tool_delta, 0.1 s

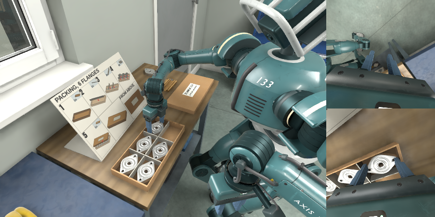R -30 645 673, 0 100 0, 61 0 79, 76. L 159 499 236, 0 100 0, -98 0 -21, 36. Base. Camera 679, 0 63 78, 100 0 0

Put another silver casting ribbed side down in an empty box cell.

R500502480501499501499 L500500500 B500500500
